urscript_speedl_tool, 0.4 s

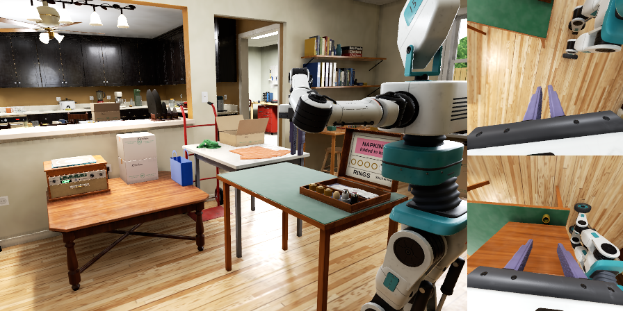R 870 290 1685, -45 86 -23, 46 0 -89, 64. L 221 230 1101, -1 100 0, 79 1 -62, 16. Base. Camera 578, 0 21 98, 100 2 0

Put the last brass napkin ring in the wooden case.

speedl(in_tool([0.063, -0.009, 0.151, -0.05, 0.00, -0.09]), a=5) # right
rq_move(127) # right
speedl(in_tool([0.000, 0.000, 0.000, 0.00, 0.00, 0.00]), a=5) # left
rq_move(224) # left
set_base([0.000, 0.000, 0.000])
